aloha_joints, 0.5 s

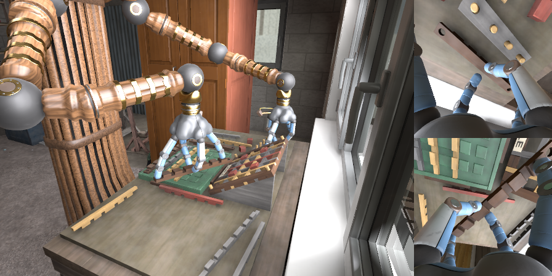R joints 62 57 -100 116 56 -97 93, 557 -232 141, 0 -1 -100, 79 -61 0, 17, tips 0 -18 178, 123 0 173, 0 19 178, -120 0 175. L joints 34 63 -89 61 66 -77 12, 808 263 65, 0 0 -100, -95 30 0, 16, tips 0 18 179, 146 0 158, 0 -18 178, -146 0 158. Torso joints 458. Base. Camera 845 -893 531, -31 87 -38, 94 33 -1
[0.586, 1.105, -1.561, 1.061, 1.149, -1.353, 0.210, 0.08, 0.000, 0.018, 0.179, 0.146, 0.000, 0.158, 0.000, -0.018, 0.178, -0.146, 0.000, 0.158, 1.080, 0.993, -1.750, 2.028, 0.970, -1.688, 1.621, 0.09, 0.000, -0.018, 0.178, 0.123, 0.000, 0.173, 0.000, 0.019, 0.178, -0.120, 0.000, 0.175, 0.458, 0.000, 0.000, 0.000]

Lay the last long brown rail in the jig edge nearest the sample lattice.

[0.587, 1.104, -1.561, 1.063, 1.148, -1.352, 0.211, 0.08, 0.000, 0.018, 0.179, 0.146, 0.000, 0.158, 0.000, -0.017, 0.179, -0.146, 0.000, 0.158, 0.796, 0.997, -1.726, 1.952, 0.981, -1.653, 1.491, 0.01, 0.000, 0.005, 0.162, 0.117, 0.000, 0.176, 0.000, -0.017, 0.153, -0.116, 0.000, 0.176, 0.458, 0.000, 0.000, 0.000]
